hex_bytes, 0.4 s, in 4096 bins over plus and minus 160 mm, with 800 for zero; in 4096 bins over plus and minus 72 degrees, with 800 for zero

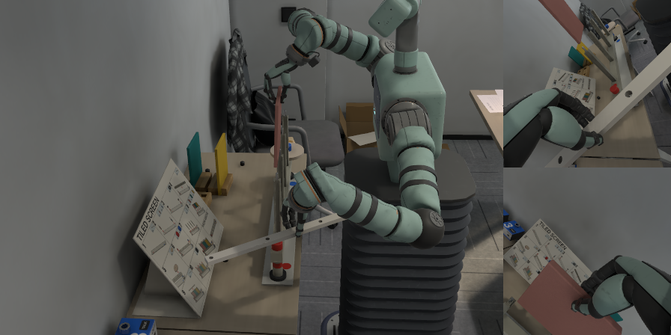R 42 632 1486, -1 100 -4, -100 -1 8, 5, tips 13 28 106, 17 46 106, 3 45 105. L 68 814 1138, 0 100 0, 46 0 -89, 17, tips 12 -27 106, 18 -56 105, 4 -57 107. Base. Camera 1146, -2 49 87, 100 4 0

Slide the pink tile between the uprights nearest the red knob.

83182D7FB83B8237F4FFF800800800800800800800800800800800800800800800F7C800800800800800800800800800800800800
